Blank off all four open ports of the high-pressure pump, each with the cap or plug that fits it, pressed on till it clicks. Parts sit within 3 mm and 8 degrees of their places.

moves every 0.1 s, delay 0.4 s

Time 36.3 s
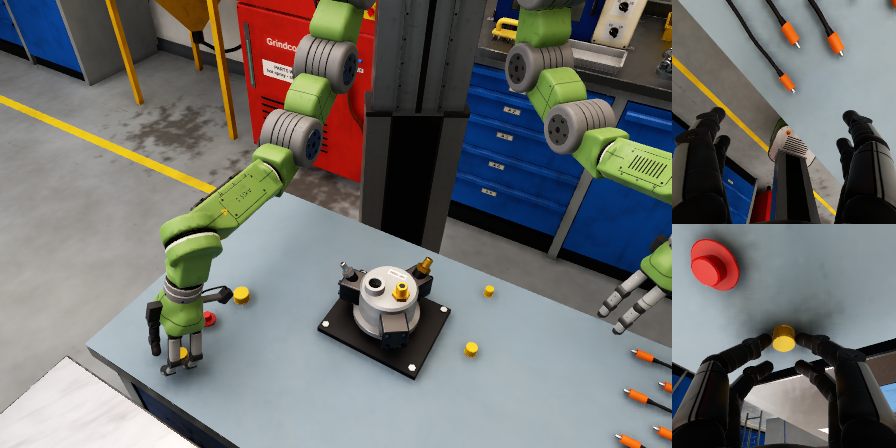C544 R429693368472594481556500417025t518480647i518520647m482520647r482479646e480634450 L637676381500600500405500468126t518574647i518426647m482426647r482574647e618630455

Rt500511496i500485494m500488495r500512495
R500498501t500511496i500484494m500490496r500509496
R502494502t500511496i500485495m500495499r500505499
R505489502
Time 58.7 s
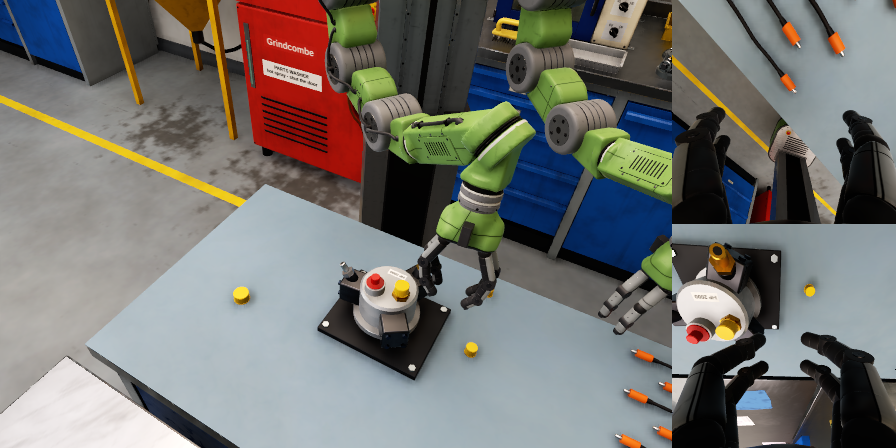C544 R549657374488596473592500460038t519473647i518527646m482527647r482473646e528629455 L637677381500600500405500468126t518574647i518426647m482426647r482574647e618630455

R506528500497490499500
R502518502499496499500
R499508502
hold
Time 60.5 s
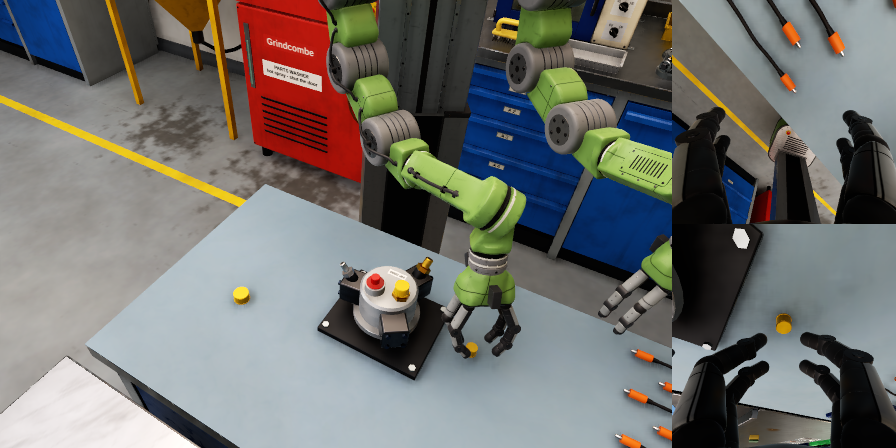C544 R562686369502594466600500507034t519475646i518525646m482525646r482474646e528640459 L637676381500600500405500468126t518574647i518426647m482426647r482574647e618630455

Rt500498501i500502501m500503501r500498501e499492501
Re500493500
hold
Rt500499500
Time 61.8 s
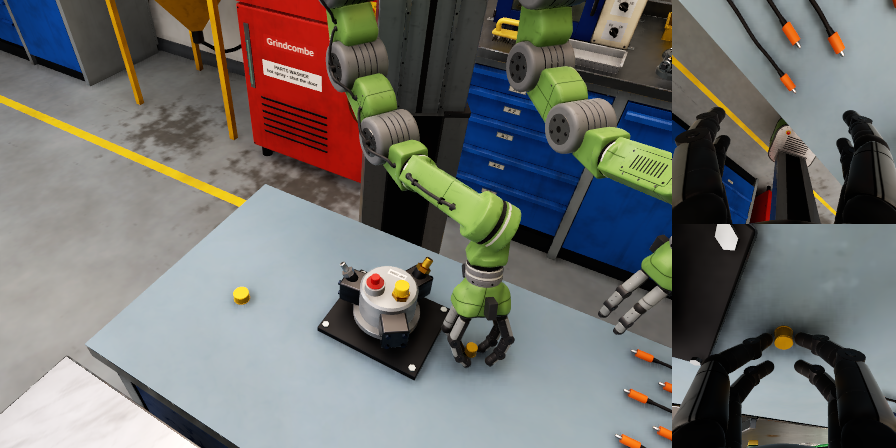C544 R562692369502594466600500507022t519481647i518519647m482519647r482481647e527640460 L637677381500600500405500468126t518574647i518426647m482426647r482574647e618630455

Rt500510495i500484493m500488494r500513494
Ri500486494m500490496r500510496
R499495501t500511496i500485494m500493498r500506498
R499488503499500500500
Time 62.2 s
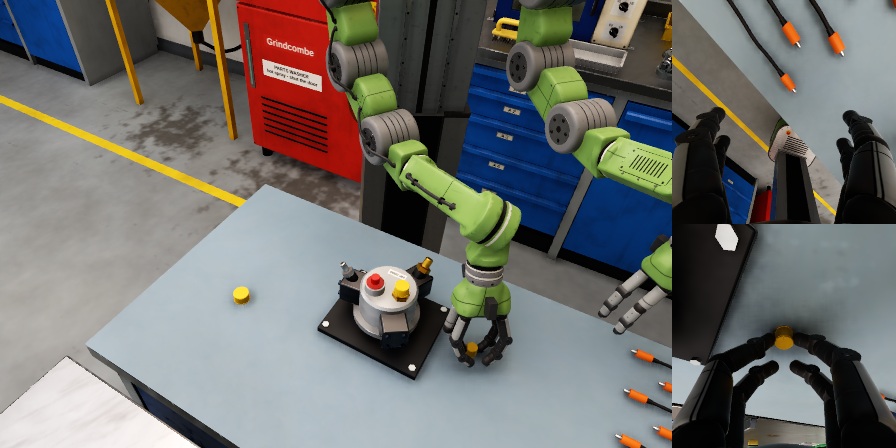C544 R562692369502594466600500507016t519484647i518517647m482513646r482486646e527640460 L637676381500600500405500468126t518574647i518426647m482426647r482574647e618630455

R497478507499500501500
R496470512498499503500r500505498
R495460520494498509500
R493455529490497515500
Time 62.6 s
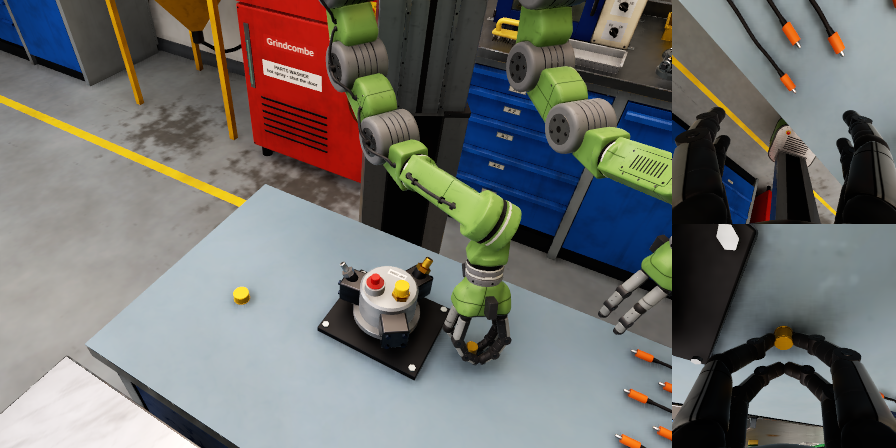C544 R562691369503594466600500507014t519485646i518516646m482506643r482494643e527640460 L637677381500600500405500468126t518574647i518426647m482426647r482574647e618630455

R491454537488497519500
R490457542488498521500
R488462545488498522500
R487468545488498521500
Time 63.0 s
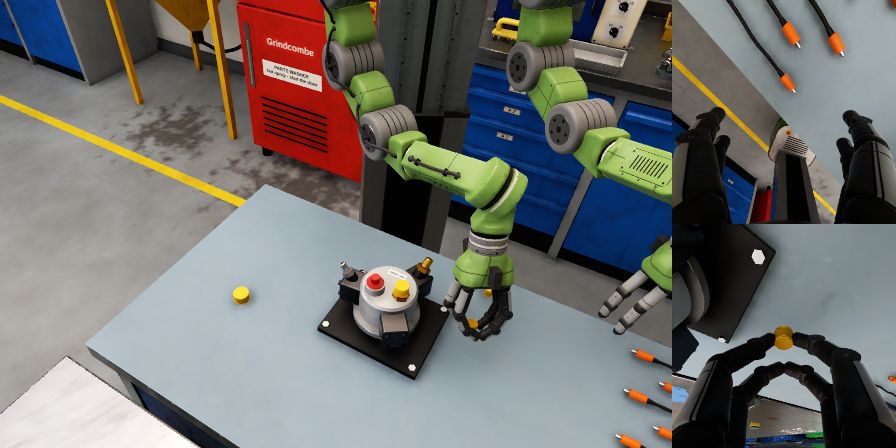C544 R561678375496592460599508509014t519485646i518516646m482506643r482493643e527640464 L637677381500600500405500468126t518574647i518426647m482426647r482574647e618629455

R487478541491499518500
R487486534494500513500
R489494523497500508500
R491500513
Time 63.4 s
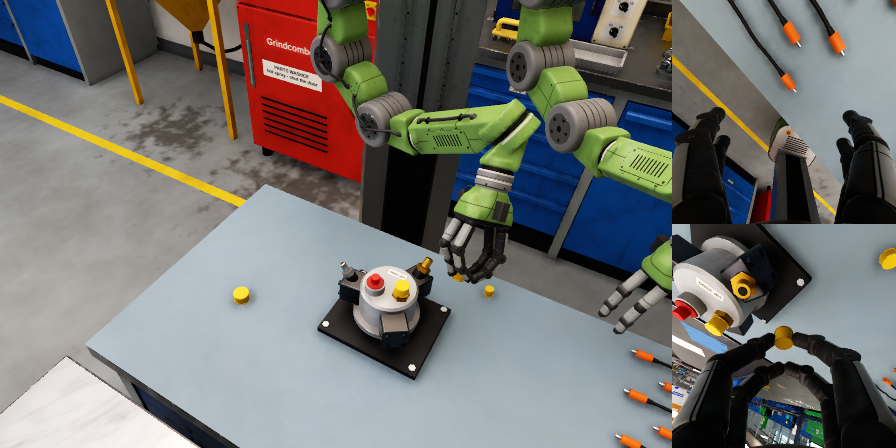C544 R556661391474579444592537509014t519485646i518516646m482506643r482493643e527641479 L637676381500600500405500468126t518574647i518426647m482426647r482574647e618629455

R495501506
hold
hold
hold
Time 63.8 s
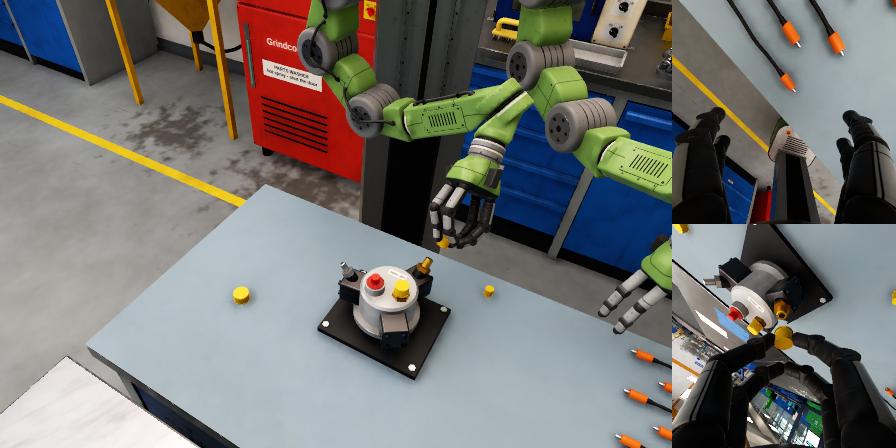C544 R552656403464569438585551507014t519485646i518516646m482506643r482493643e522642490 L637676381500600500405500468126t518574647i518426647m482426647r482574647e618629454

hold
hold
hold
R497504499
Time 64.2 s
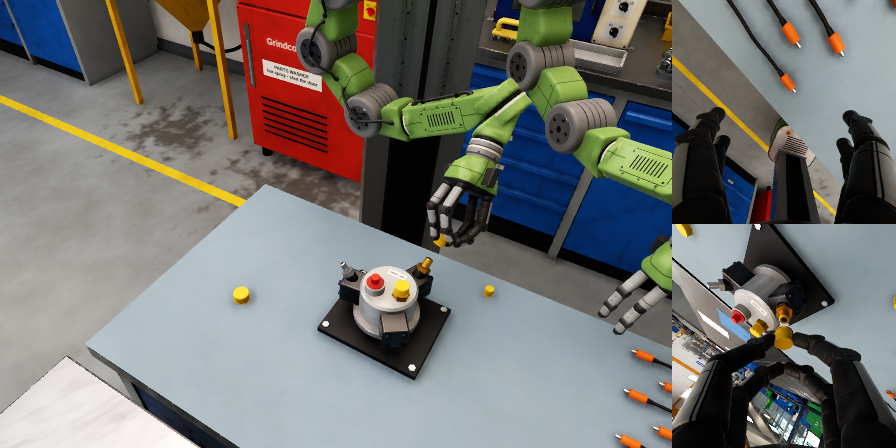C544 R551656404463569438585552507014t519485646i518516646m482506643r482493643e521643491 L637677381500600500405500468126t518574647i518426647m482426647r482574647e618629454

R495508497
R493511495
R493512495499500500500
R493511497
R494508498
R494506498
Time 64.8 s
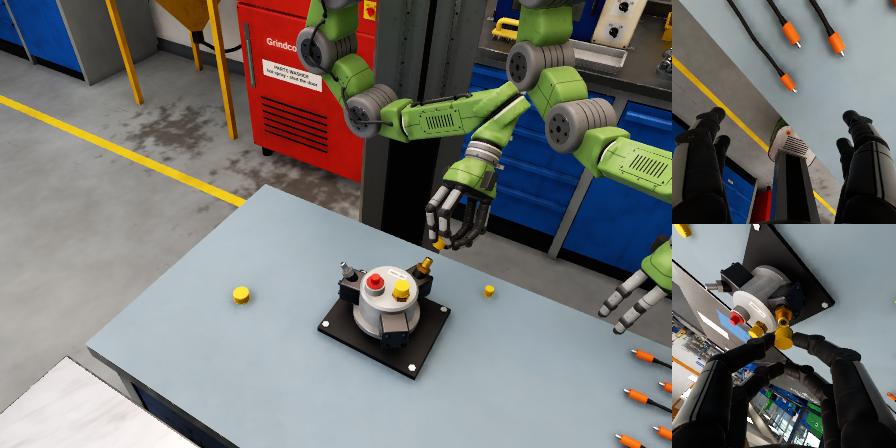C544 R550658403463569438585552506014t519485646i518516646m482506643r482493643e521643491 L637676381500600500405500468126t518574647i518426647m482426647r482574647e618629454

R495506498
R495506499
R496505499
R497503500
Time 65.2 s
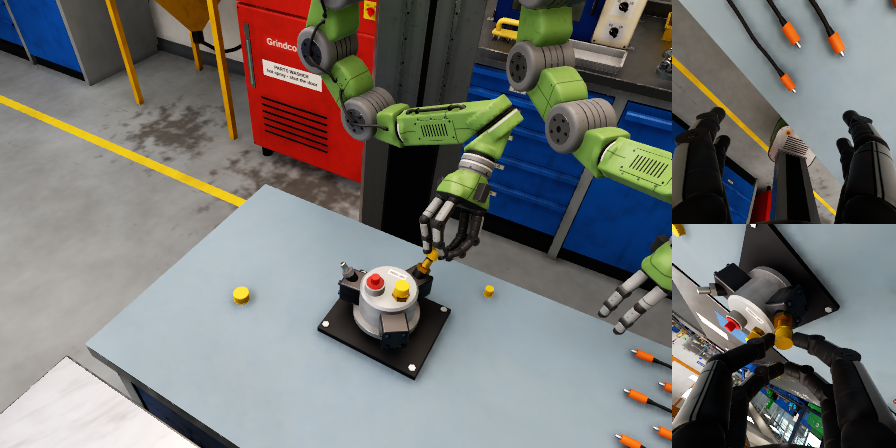C544 R548662401462569438585552506014t519485646i518516646m482506643r482493643e519645491 L637676381500600500405500468126t518574647i518426647m482426647r482574647e618629454

Re500494500
hold
hold
R499500501t500513495i500481493m500492496r500509496
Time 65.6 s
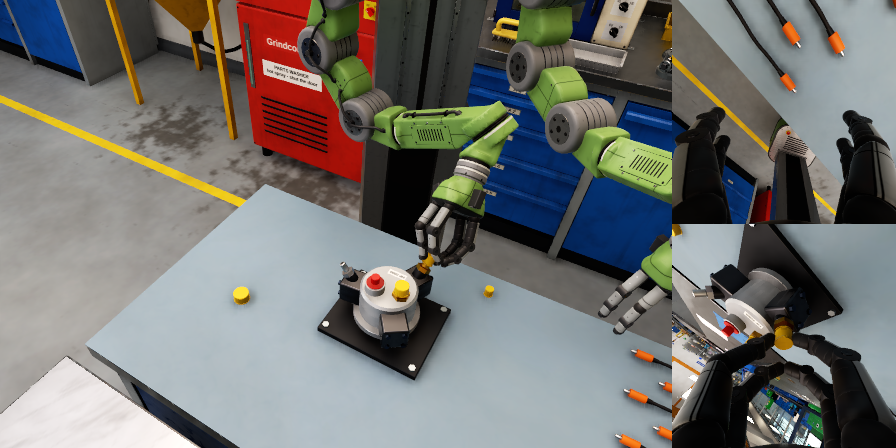C544 R546665400462569438585552506014t519485646i518516646m482506643r482493643e518646492 L637676381500600500405500468126t518574647i518426647m482426647r482574647e618629454

R498501500t500522490i500470485m500481489r500520489
R497503500t500527485i500463478m500474482r500527482
R496504499m500474483
R496505499t500528485i500462477m500473483r500527483
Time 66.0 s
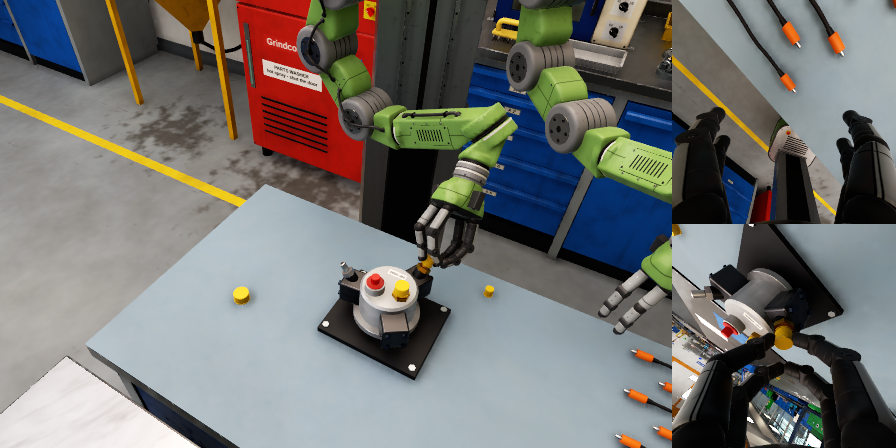C544 R546665400462569438585552506014t519485646i518515646m482506643r482493643e518646492 L637676381500600500405500468126t518574647i518426647m482426647r482574647e618629454

R495506499t500527486
R495507498
R495508498
hold
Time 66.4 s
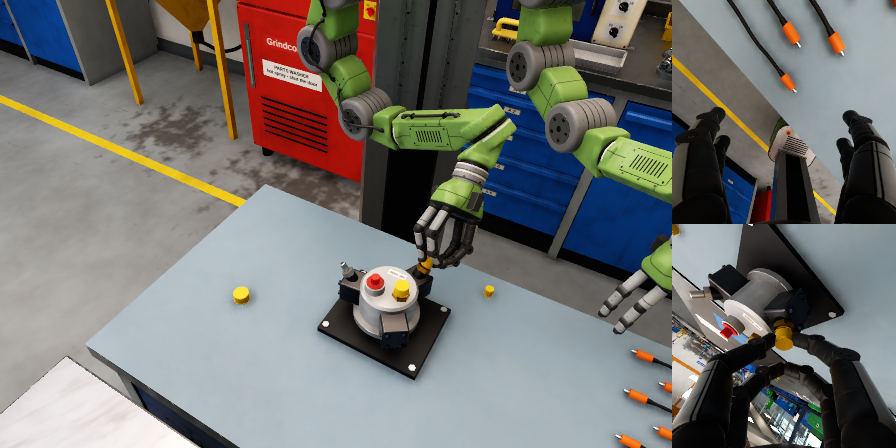C544 R546666400463568437585552506013t518486646i518515646m482505642r482495642e518646492 L637676381500600500405500468126t518574647i518426647m482426647r482574647e618629454

R496507499
R498504500
R500500502
R501497503
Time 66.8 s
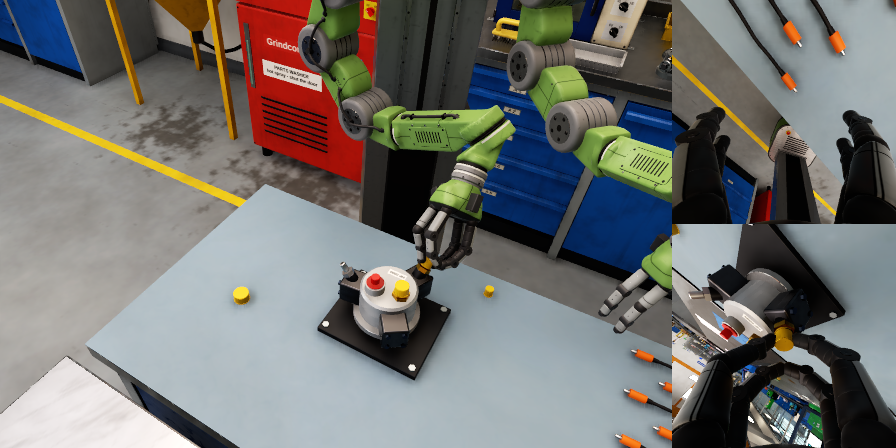C544 R545666399463568437585552506012t518486646i518515646m482505642r482495643e518646492 L637676382500600500405500468126t518574647i518426647m482426647r482574647e618629454

R502495503
R502495503
hold
hold
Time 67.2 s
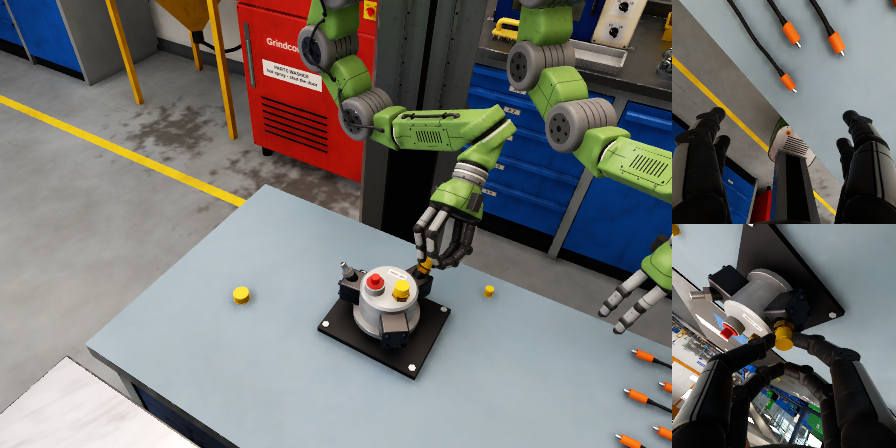C544 R546666400462569438585552506013t518486646i518515646m482505642r482495643e518646492 L637677381500600500405500468126t518574647i518426647m482426647r482574647e618629454

hold
R500498502
R499500501t500521490i500469485m500479488r500521488
R499500501t500507497i500489496m500492496r500508496
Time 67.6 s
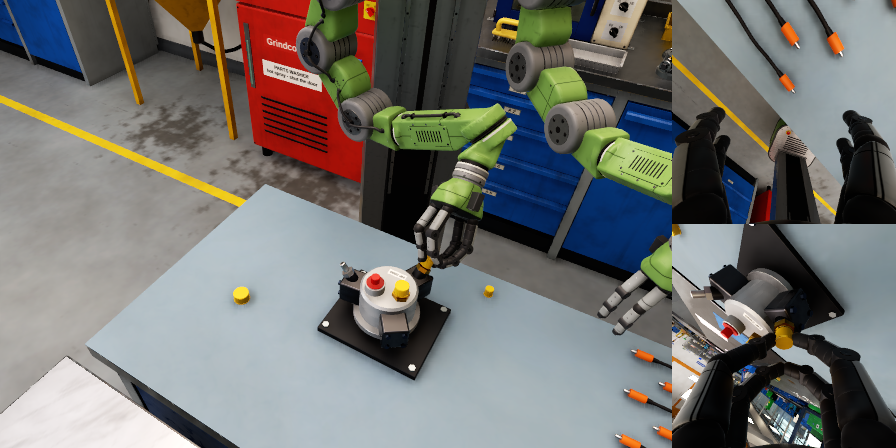C544 R546666400462569438585552506013t519486646i518515646m482505642r482495643e518646492 L637677381500600500405500468126t518574647i518426647m482426647r482574647e618630455

Rt500499500i500501500m500501500r500499500
Rt500499500i500501500
Rt500499500i500502500m500501500r500499500
R499500501t500499500i500502500m500502500r500498500
Rt500495500i500505500m500508501r500493501
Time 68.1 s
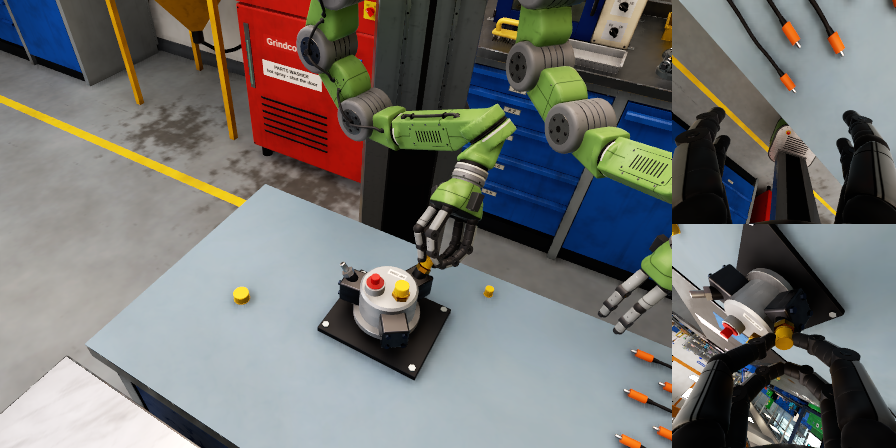C544 R546666400463568437585552506014t519486646i518516646m482505643r482495643e518646492 L637676381500600500405500468126t518574647i518426647m482426647r482574647e618629455

Rt500492500i500506500m500512502r500488502
Rt500494500i500504500m500512503r500488503
Rt500498500m500509502r500491502
R499499501r500495501 L498499502t500497500i500503500m500503500r500497500
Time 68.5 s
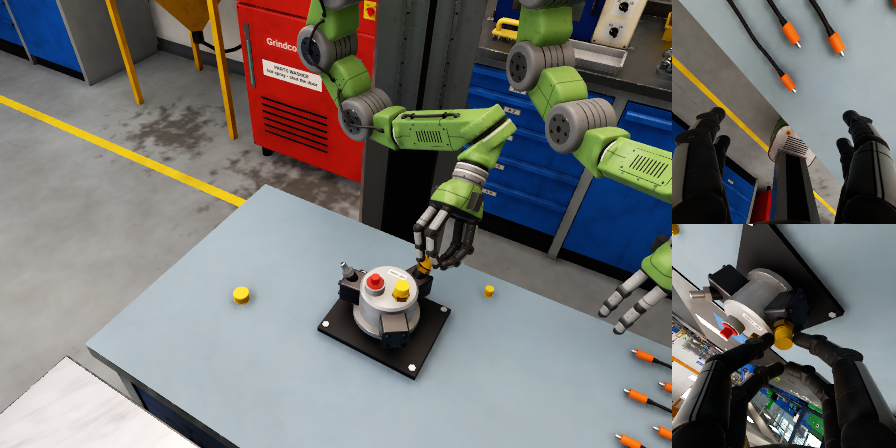C544 R546666400463569438585552506019t518483647i518518647m482508643r482492643e518646492 L637676381500600500405500468126t518574647i518426647m482426647r482574647e618629455

R501495502m500503501r500497501 L495500503t500492500i500509500m500509500r500491500
R501489503 L489500506501499500500t500488500i500512500m500512500r500488500
R498478501 L480500510501497501500t500489500i500511500m500511500r500489500
R493468498500501499500 L470501515502495502500t500492500i500511500m500511500r500489500
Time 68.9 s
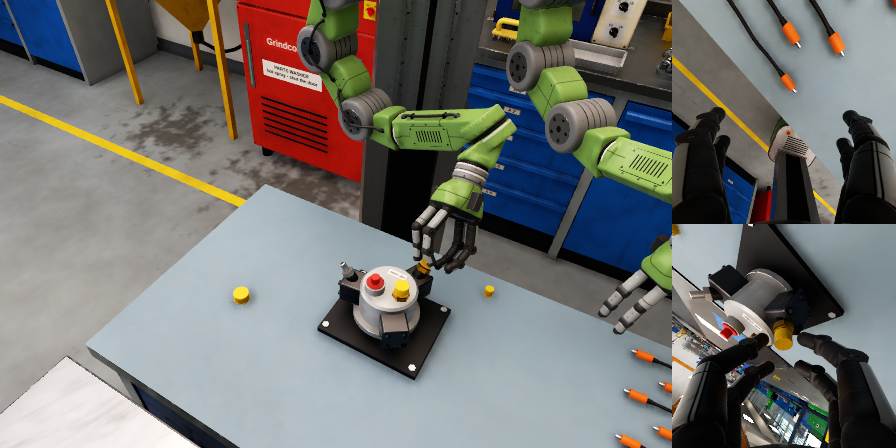C544 R546666400462569438585552506030t518476647i518523647m482521646r482480646e518646492 L637676381500600500405500468126t518574647i518426647m482426647r482574647e618629455

R482459492500503498500 L460502519504491504500t500494500i500511500m500511500r500489500
R471456488500505496500 L452502522506487506500t500495500i500511500m500511500r500489500
R461457484501508493500 L447502524508485507500t500495500i500510500m500510500r500490500
R456459483501510490500 L445501525509485507500t500493500i500504500m500504500r500496500
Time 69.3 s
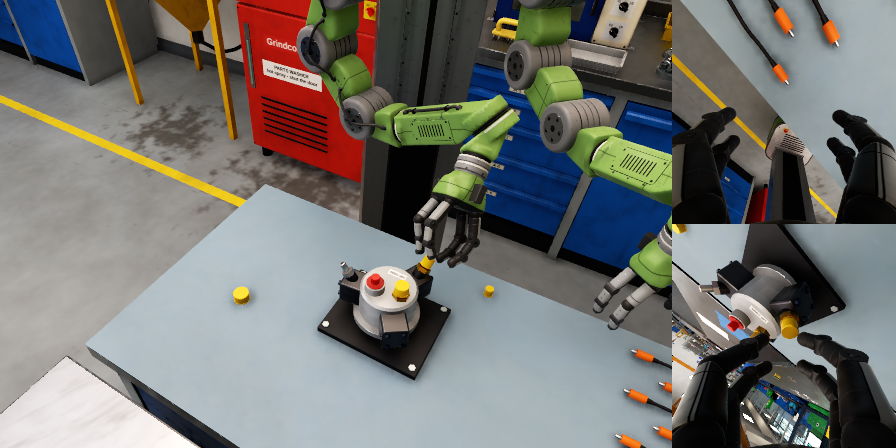C544 R546660400463569437585552506030t518477647i518523647m482523647r482478647e519645491 L632677384499600501406499465106t518561647i518439647m482439647r482561647e616630456

R452462484500512489500 L445502525509485507500t500492500i500503500m500503500r500497500
R449465486500513489500 L445502526510484507500t500499500i500506500m500506500r500494500
R446469488501514489500 L446503525510484507500t500488500i500526497m500526497r500474497
R444473490501515489500 L448503524510486506500t500499500i500501500m500501500r500499500
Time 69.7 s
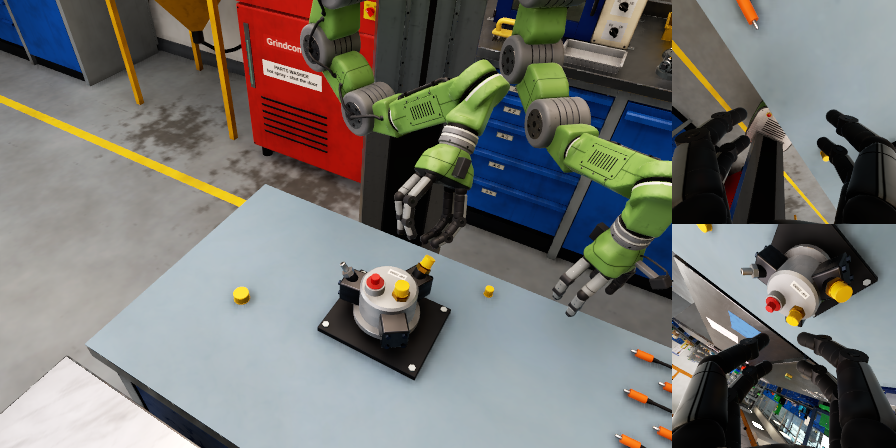C544 R533643394463572441589545499030t518477647i518523647m482523647r482477647e519639486 L612678393490599508414496449087t518554647i518452647m482452647r482548647e610633462

R443477493501515489500 L455505521508489504500t500498500i500494500m500494500r500506500
R441481496501515490500 L464504517506493503500
R439485500501515491500 L476505512503496502500
R439490503501515491500 L487505507
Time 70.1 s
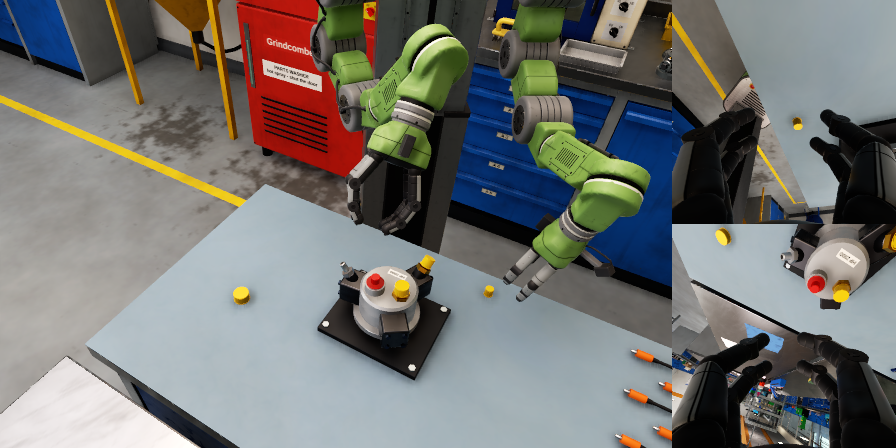C544 R512629388465579449594530482030t518477647i518523647m482523647r482477647e516632477 L589679403479596517428497431064t518545647i518465646m482465646r482535646e605634467

R442495507501515491500 L495503504
R444499511501515492500
R448504514501514493500
R451508516501514494500e481494505 Le500479500
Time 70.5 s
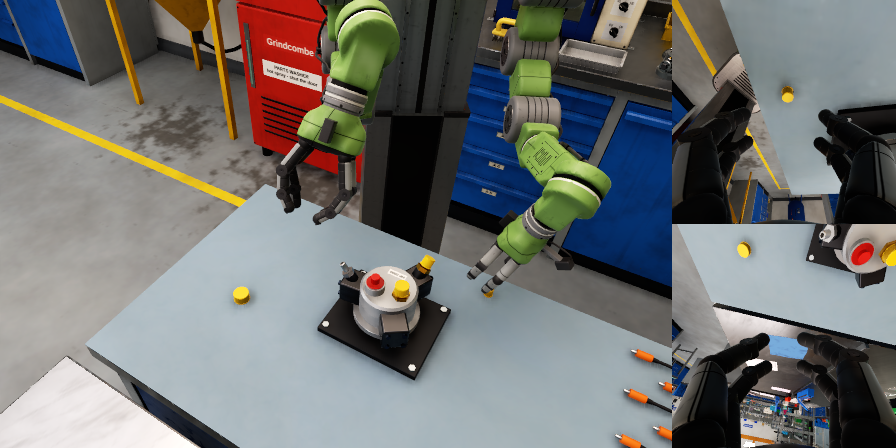C544 R487623387468585457591516463030t518477647i518523647m482523647r482477647e508625469 L576681409475594522435500424076t518546647i518454647m482454647r482546647e601637471

R454512518502514494500e483497506 Le500479500
R457513521502514495500e483500506 Le500479500
R459515522501513495500e485502507
R462519523502513495500
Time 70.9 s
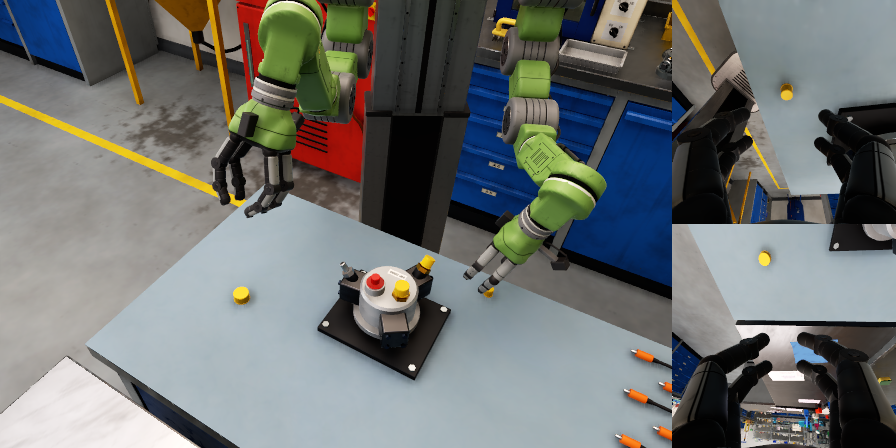C544 R464623392470589465583506445030t518477647i518523647m482523647r482477647e498621467 L575682410474594522435500424076t518546647i518454647m482454647r482546647e601638472

R463520524502513496500
R465522526502513496500
R466524527502514496500
R468527528502515496500
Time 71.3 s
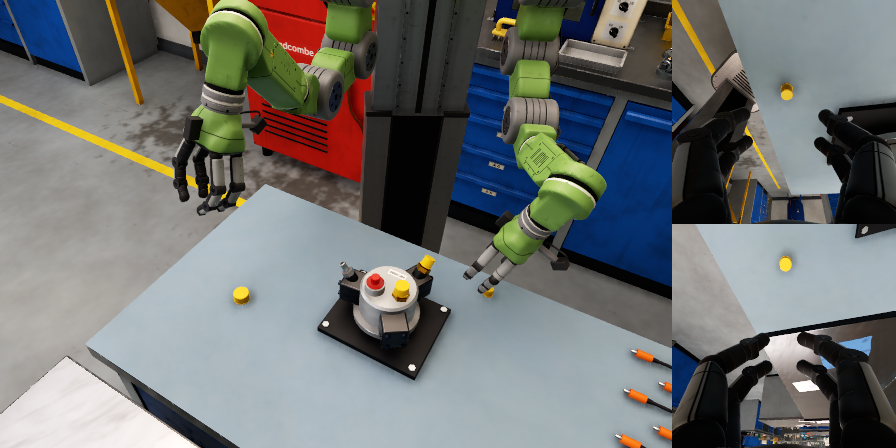C544 R447630400472592473572501430030t518477647i518523647m482523647r482477647e491621470 L575682410474594522435500424076t518546647i518454647m482454647r482546647e601638471

R469530530502515496500
R470534532502515496500
R472537533502514497500
R474538532502511498500
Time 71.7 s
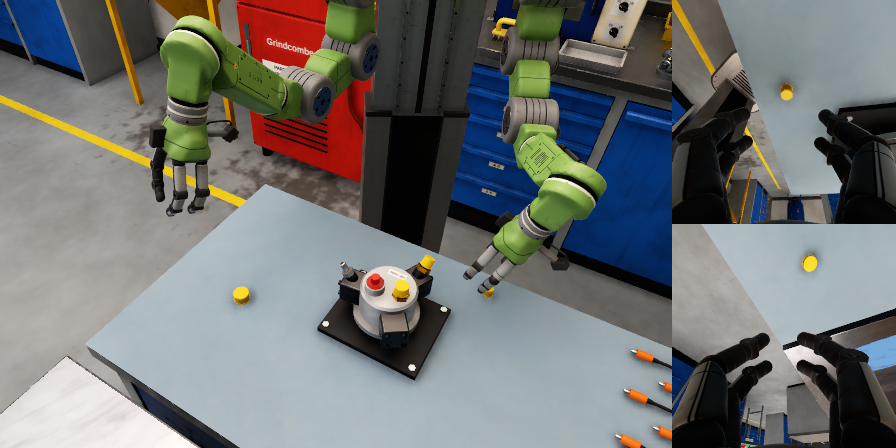C544 R432640410474595481557499418030t518477647i518523647m482523647r482477647e486624473 L575682410474594522435500424076t518546647i518454647m482454647r482546647e601638471

R480536527502507499500
R487532520501504500500
R494523511501502500500
R498514506
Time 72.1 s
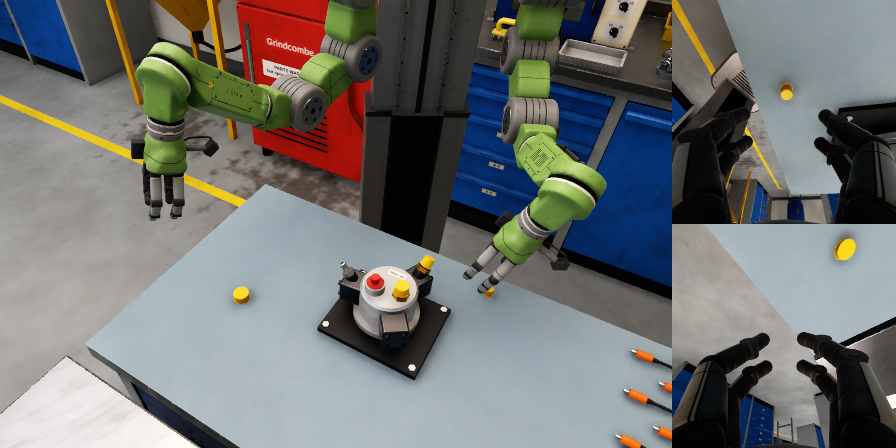C544 R419654423476596489539499408030t518477647i518523647m482523647r482477647e482631478 L575682410474594522435500424076t518546647i518454647m482454647r482546647e601638471

R500506502
hold
hold
hold
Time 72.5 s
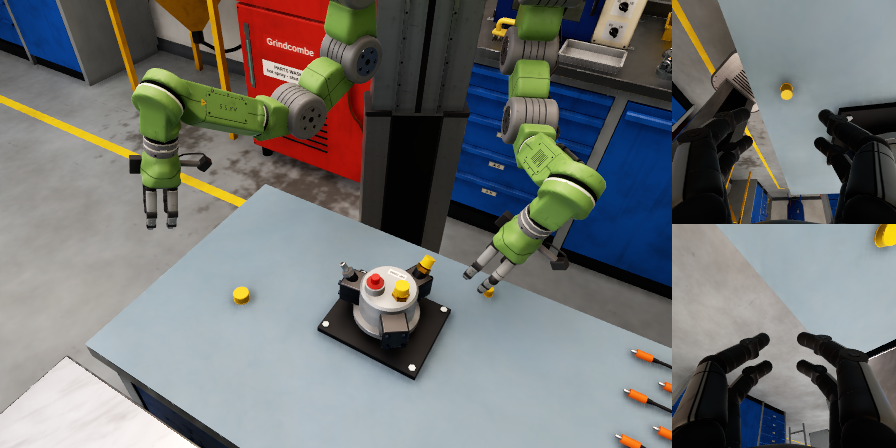C544 R414667430477597492534500406030t518477647i518523647m482523647r482477647e481638482 L575682410474594522435500424076t518546647i518454647m482454647r482546647e601638471

hold
hold
R502498501
R503498501
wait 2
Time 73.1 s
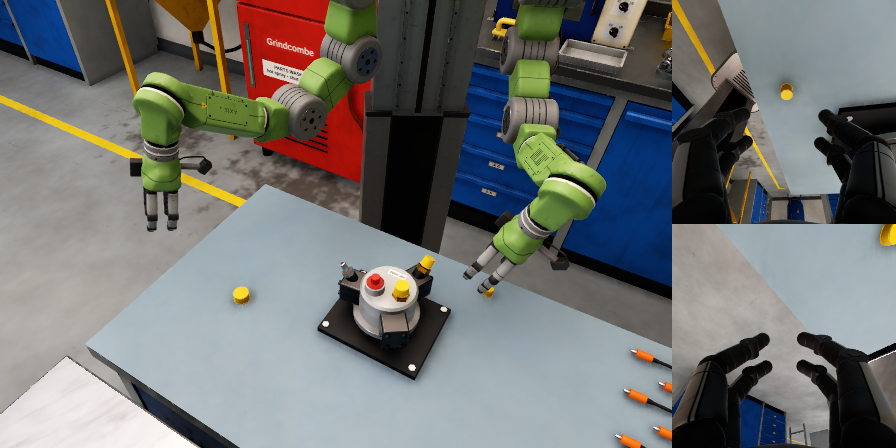C544 R414668430477597492534500406030t518477647i518523647m482523647r482477647e482639482 L575682410474594522435500424076t518546647i518454647m482454647r482546647e601638471

hold
L501507499t500495500i500506500m500506500r500494500
L501514498t500489500i500511500m500511500r500489500e500506497
L501519498t500489500i500512500m500512500r500488500e500504499
L501519499t500489499i500512500m500512500r500488500e500503500
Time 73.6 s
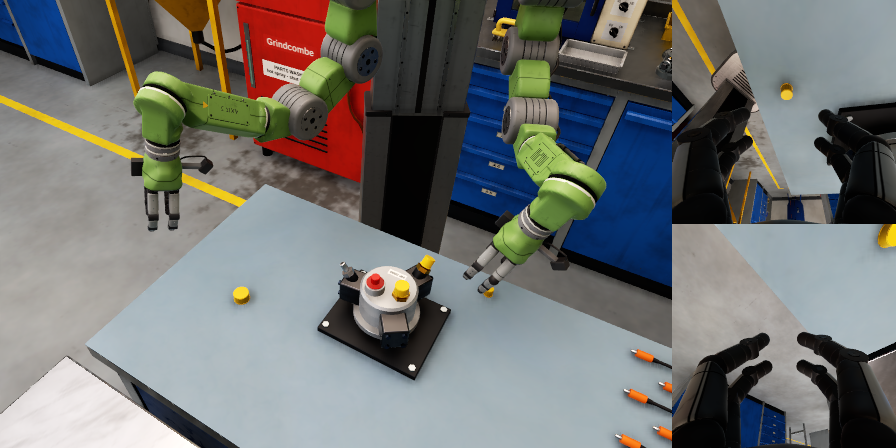C544 R415668430477597492534500406030t518477647i518523647m482523647r482477647e482639482 L575682410474594522435500424076t518546647i518454647m482454647r482546647e601638471

L501516500t500488499i500512500m500512500r500488500
L501512501t500487500i500512500m500512500r500488500
L501507501t500497500i500502500m500502500r500498500
L502503501t500496499i500508498m500508498r500492498
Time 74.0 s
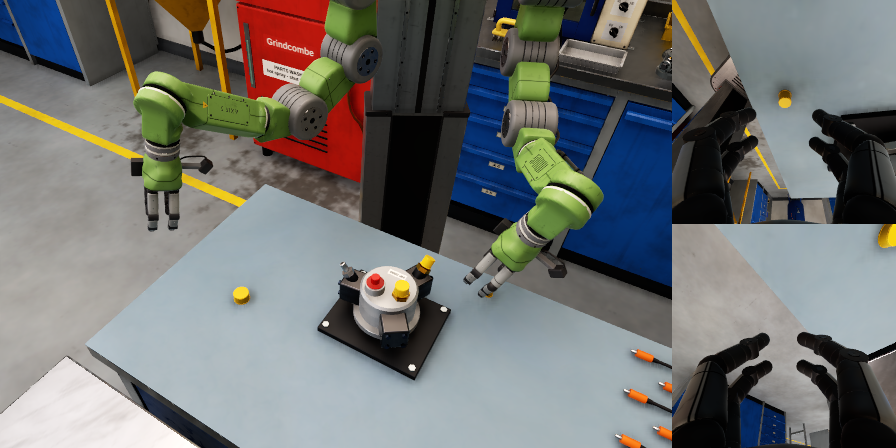C544 R415668430477597492534500406030t518477647i518523647m482523647r482477647e482639482 L575687409474594522435500424059t518537647i518463647m482463647r482537647e601640471

L501500501t500497500i500503500m500503500r500497500
L501500501t500498500i500503500m500503500r500497500
Lt500495499i500507499m500507499r500493499
Lt500498500i500501500m500501500r500499500
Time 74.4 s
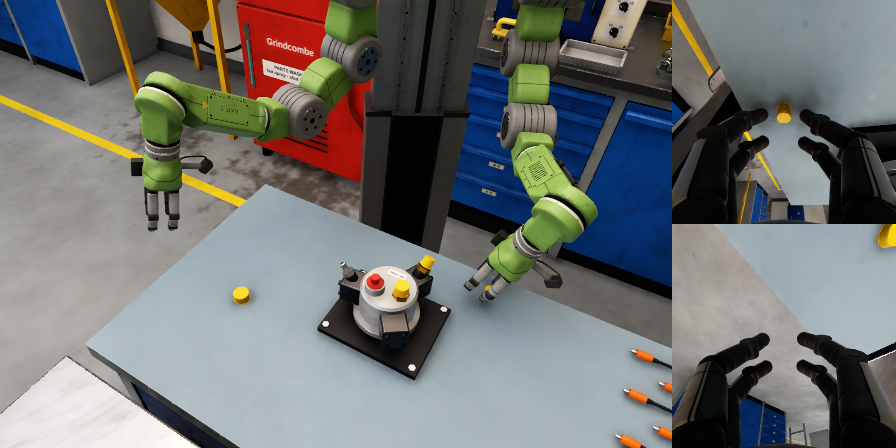C544 R415668430477597492534500406030t518477647i518523647m482523647r482477647e482639482 L575692409474594522435500424034t518524647i518475647m482475647r482525647e601641471

Lt500497499i500504499m500504499r500496499
Lt500494499i500508498m500508498r500492498
Lt500500501i500501500m500501500r500499500
Lt500501501i500499501m500499501r500501501
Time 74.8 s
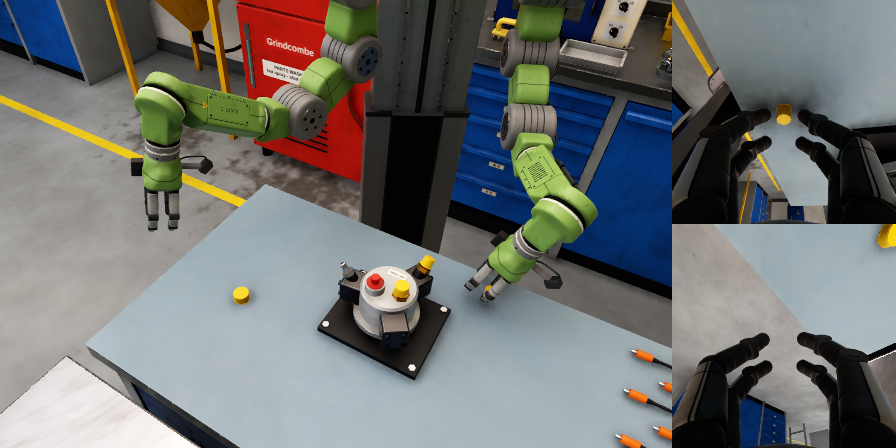C544 R415668430477597492534500406030t518477647i518523647m482523647r482477647e482639482 L575692409474594522435500424028t518522646i518478646m482478646r482522646e601642471

Lt500498501i500501502m500501502r500499502
Lt500496500
Lt500495500i500504500m500504500r500496500
Li500502500m500502500r500498500
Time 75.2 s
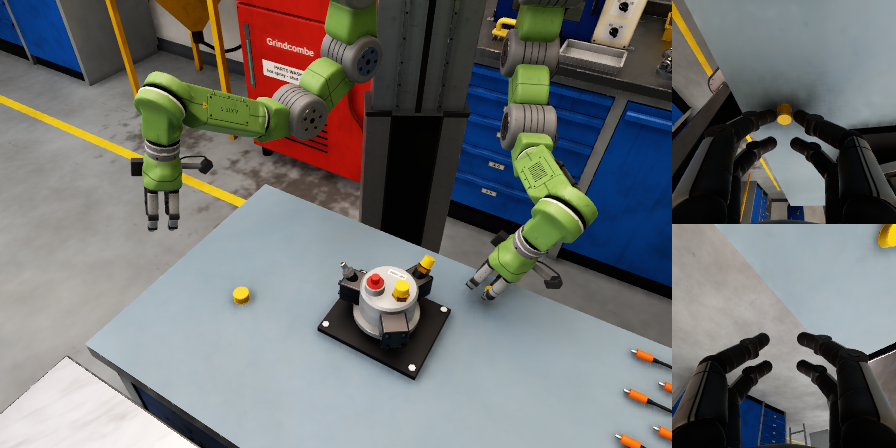C544 R415668430477597492534500406030t518477647i518523647m482523647r482477647e482639482 L575692409474594522435500424016t518517645i518485645m482485645r482515645e601642471

Lt500496499i500506498m500506498r500494498
Lt500493497i500512495m500511496r500489496
L501499502t500491496i500516493m500514494r500486494
L500495503t500491496
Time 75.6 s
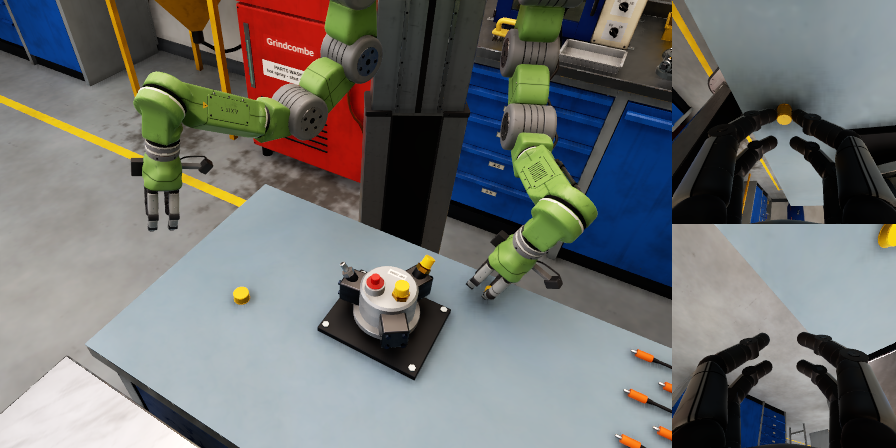C544 R415668430477597492534500406030t518477647i518523647m482523647r482477647e482639482 L575692409474594522435500424015t518515647i518485647m482485647r482515647e601642471

L497489506t500490496i500515494m500508497r500492497
L490484515
L483480525500499499500t500491497i500512496m500505498r500495498
Re500501499 L472479535498495496500t500492497i500511496m500504498r500496498e495494530
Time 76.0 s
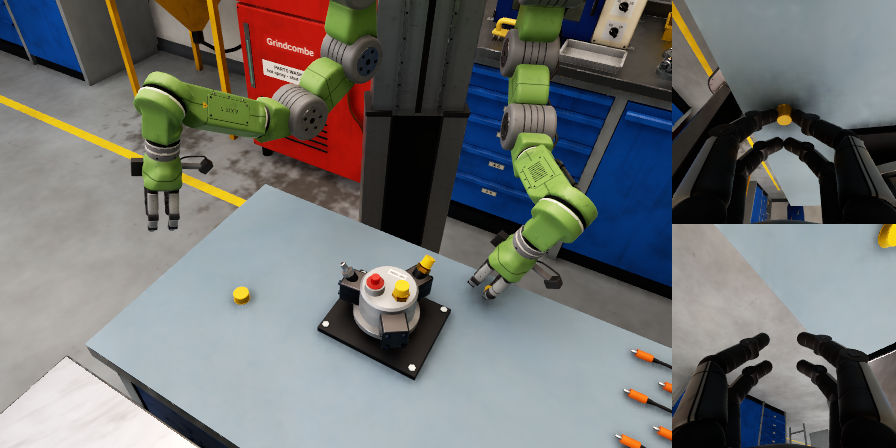C544 R415668430477597492534500406030t518477647i518523647m482523647r482477647e482639482 L575692409474594522435500424011t518514646i518487646m482494644r482506644e601642471

Re500502499 L464478540496490493500t500491497i500512496m500505498r500495498e495494535
L458479540494487491500t500490496i500514495m500507497r500493497e495498531
Re499502499 L455480536493485490500i500515494e494497523
L452481530493485490500e490496512
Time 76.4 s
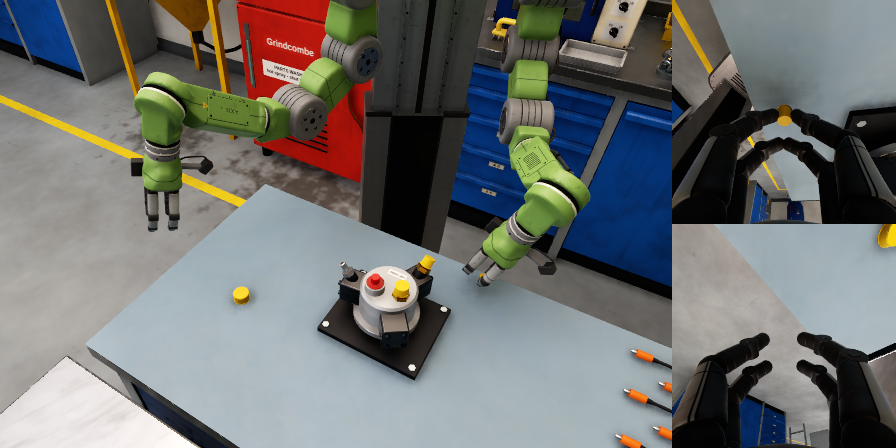C544 R415668430477597492534500406030t518477647i518523647m482523647r482477647e482639482 L571687414475594521435500424011t518514646i518487646m482494644r482506644e601640476

L449482524493485491500m500508497r500492497
L445481515492484492500
L441480507490483492500t500492497i500513495m500505498r500495498
L440480496489483493500t500493497i500511496m500504498r500496498
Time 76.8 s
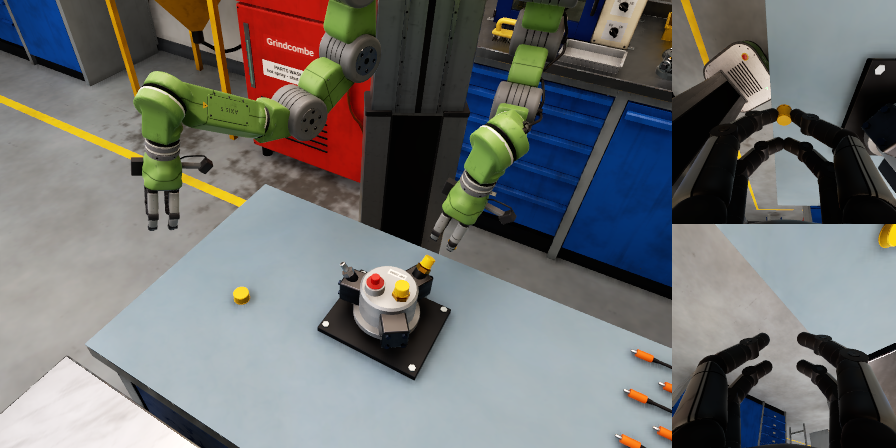C544 R414668431477597492534500406030t518477647i518523647m482523647r482477647e482639482 L555678429484598509449500414011t518513646i518487646m482494644r482506644e599639489

L442480485489483493500t500492496i500513495m500505497r500495497
Re500501500 L445481473488483494500t500490496i500514494m500507496r500493496e445474476
L450483465487484495500i500515494m500508496r500492496
Re501496501 L456485459487485496500e470488486
